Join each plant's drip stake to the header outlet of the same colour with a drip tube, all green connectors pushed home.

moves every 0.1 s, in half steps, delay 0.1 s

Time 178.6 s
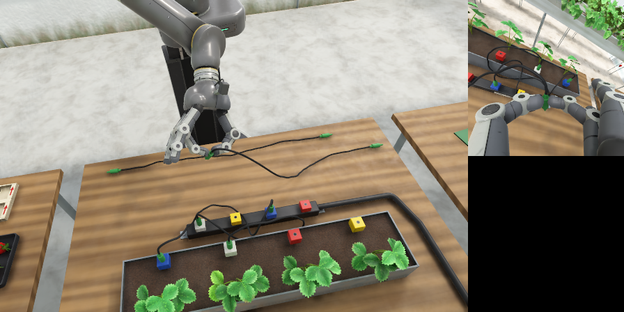C551 R477640362502556417410464474006t500484657i530594676m500513661r470594676e400539442

R539524469477522480500e533592424
R532532470477522480500e534596432
R528540471477522480500t500517489m500471480
R523546475477522480500t500519487m500469477
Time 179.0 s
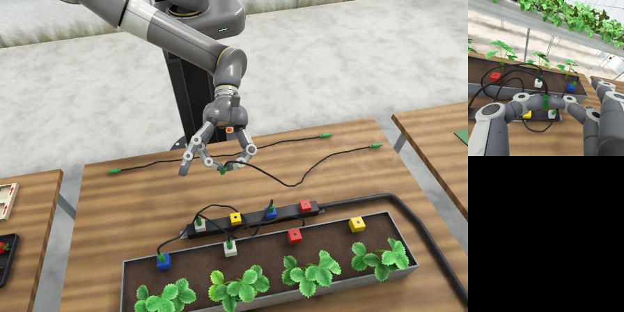C551 R485646355494542409403477496006t500484658i530594676m500513661r470594676e407559426

R517548477477522480500
R511552480479524479500
R509558479479522479500t500518489m500471480
R507570481483516486500t500519487m500469477
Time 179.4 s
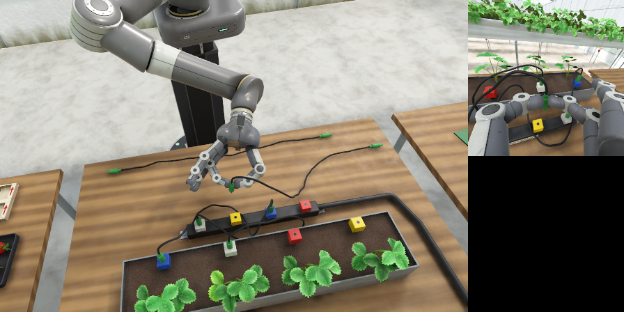C551 R489657350483529406401494516006t500484658i530594676m500513661r470594676e415582416

R504580483489510491500
R501568489t500518488m500470479
R499548496499502498500m500470478
R499526498t500519487m500469477
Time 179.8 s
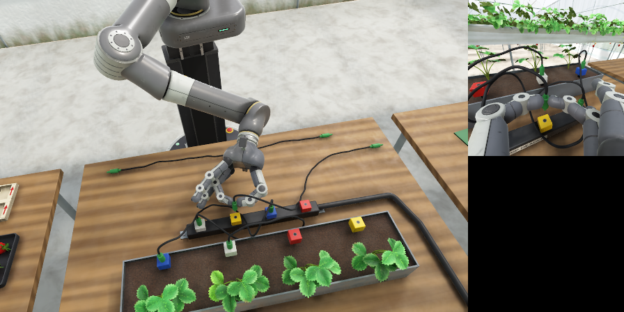C551 R489672346478523405403501522006t500484658i530594676m500513661r470594676e421600413

R499512498t500517489i500498501m500473481r500499501
R500504500t500513492i500494502m500477486r500494502
Rt500511494m500481489
Rt500510495i500498501m500483490r500498501
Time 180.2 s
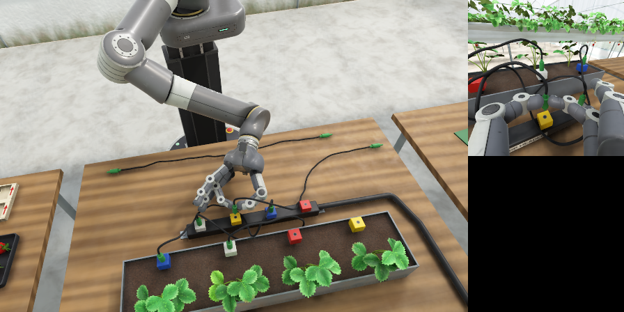C551 R489675346478523405403501523006t500484658i530591678m500513661r470591678e423603413

Ri500502499r500503499
Ri500504499r500504499
R500504503498500501500
R500510506
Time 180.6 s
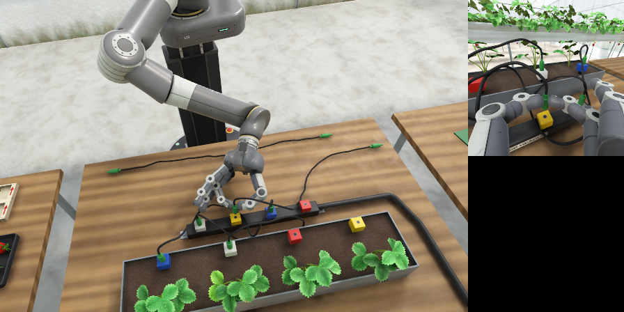C551 R489675346478523405403501523006t500484658i530592677m500513661r470592677e423603413

R500514503498498501500
R500516500
R500516500500500500500i500501499r500501499
R501514502
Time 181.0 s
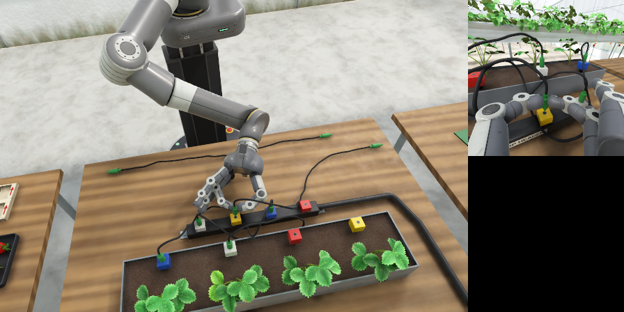C551 R489678347479522405402501522006t500484658i530593677m500513661r470593677e423605413

R500512500
R500512500
R500510500
R500510500
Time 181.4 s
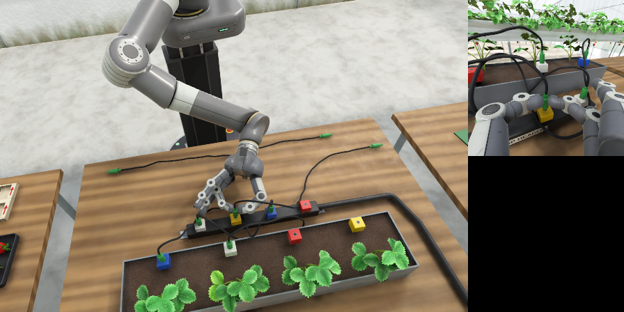C551 R489681347479522405402501522006t500484658i530594676m500513661r470594676e424607413

Rt500512493m500480488
Rt500514492m500477485
Rt500516491m500474483
Rt500517489m500471480
Rt500520487m500468476
hold
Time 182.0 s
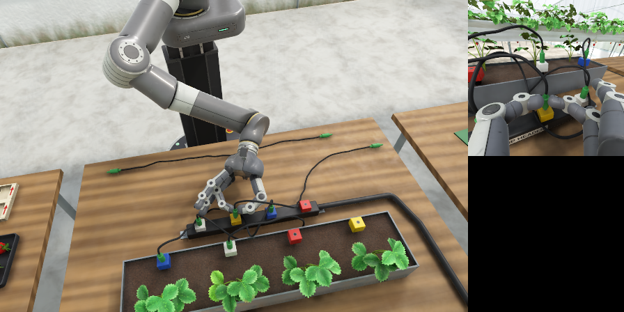C551 R489681347479522405402501522006t500484658i530594676m500513661r470594676e425607413

hold
hold
R497510500
R497514500
R497516500
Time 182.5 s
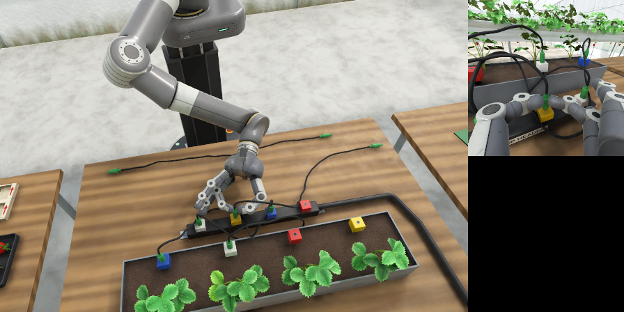C551 R489681347479522405402501522006t500484658i530594676m500513661r470594676e425607413

R497516500
R498518501
R498522501
R498524501
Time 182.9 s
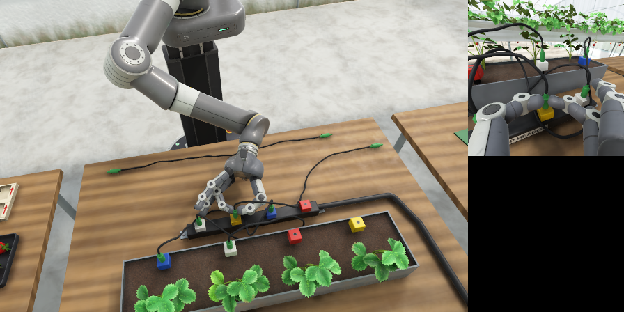C551 R489682347479521405402501522006t500484658i530594676m500513661r470594676e425608413

R497526503
hold
hold
hold
hold
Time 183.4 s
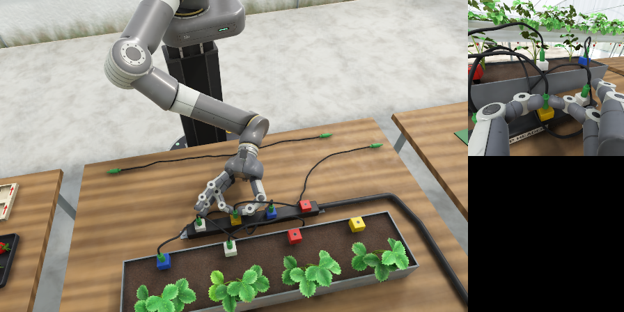C551 R489682347479521404402501522006t500484658i530594676m500513661r470594676e425609413

hold
R498528504
R498532504
hold
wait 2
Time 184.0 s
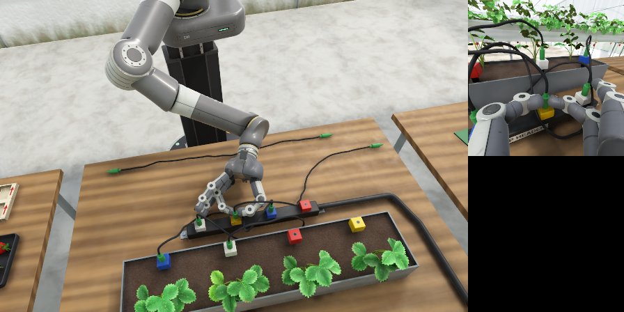C551 R489683346479521404402501522005t500484658i530594676m500513661r470594676e426609413

R498516504
R498510504
R498502501
R498496501
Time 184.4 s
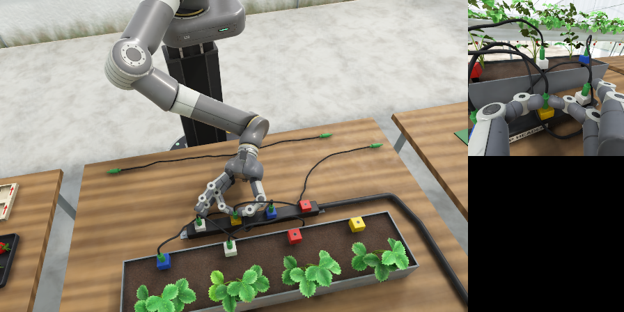C551 R489683346479522405402501522005t500484658i530594676m500513661r470594676e425609413

hold
hold
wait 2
R498498501t500518488i500503499m500470478r500503499
R498502501500498500500t500511493i500514493m500482488r500515493
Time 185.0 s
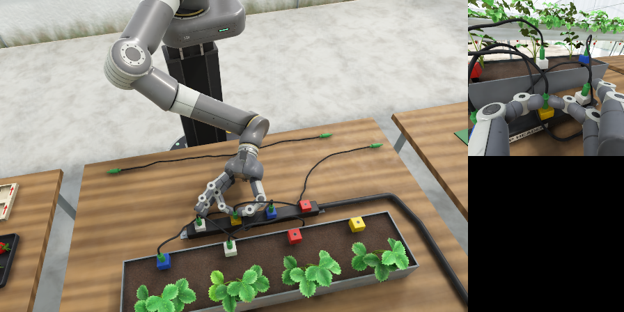C551 R489683347479522405402501522005t500484658i530594676m500513661r470594676e425608413

Rt500496499i500519489m500502497r500518490
Rt500492501i500521487m500509499r500521487
R498502501t500491500i500518487m500510499r500516489
Rt500493500i500512491r500512490
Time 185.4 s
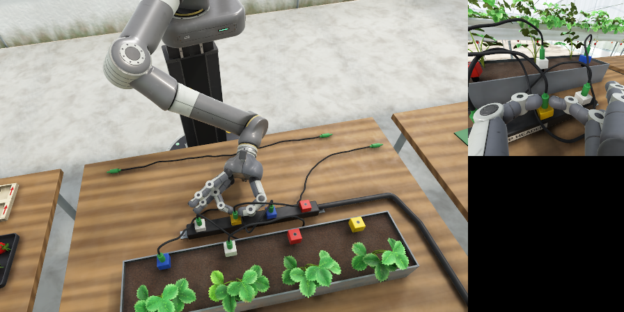C551 R489684347479522405402501521014t500480658i530617664m500517659r470616664e425608413

Rt500497499m500503500
R501500504r500505496
R506496519t500501500
R507492536r500504496
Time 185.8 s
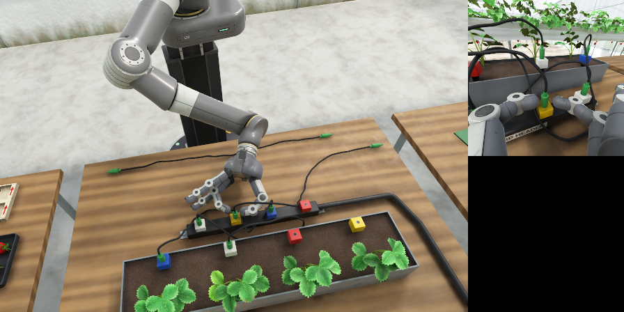C551 R489683348479522405402501521024t500475657i530624657m500522660r470623659e425608413

R512478551r500501499
R514460559502500499500m500499500
R512442553513502497500
R508428540525502495500
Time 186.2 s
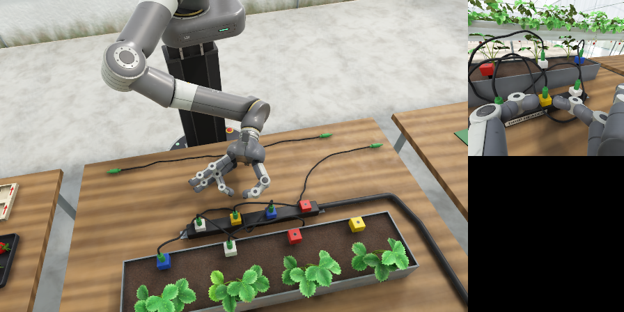C551 R492677359480525405402501521022t500476658i530625657m500522660r470625657e421612415

R506418529532500494500
R505416522532500494500
R503428513525500495500
R504446507517500496500
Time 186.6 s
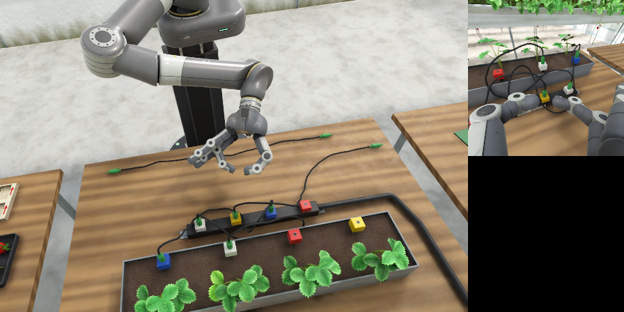C551 R493660366481546413402501521022t500476658i530625657m500521660r470625657e412601417

R503470503509500498500
hold
hold
hold
hold
